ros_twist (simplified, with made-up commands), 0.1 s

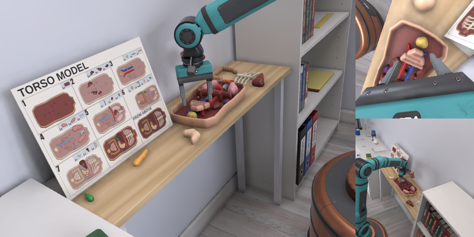R 681 49 814, 0 0 -100, 92 40 0, 76. Camera 411 1032 1292, 29 -83 -47, -96 -26 -13

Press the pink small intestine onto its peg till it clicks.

twist: {linear: {x: 0.000, y: -0.001, z: 0.000}, angular: {x: 0.06, y: -0.02, z: 0.00}}
gripper: {position: 0.036}
